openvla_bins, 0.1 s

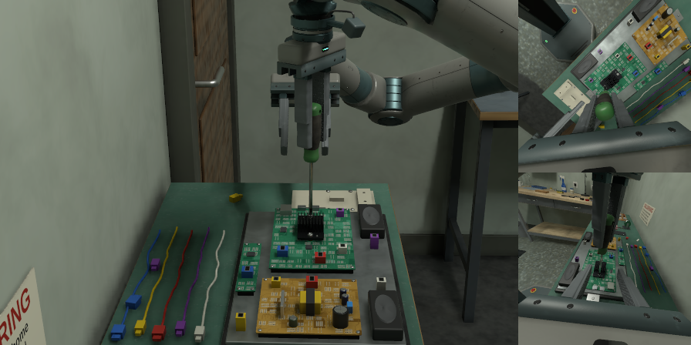R 81 -47 1356, -5 77 -63, -100 -1 7, 60. L 88 -60 1272, 2 92 38, -62 31 -72, 33. Base. Camera 629, -2 -92 -39

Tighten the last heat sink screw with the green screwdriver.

128 128 128 128 128 128 120 128 128 128 128 169 144 46 128 128 128
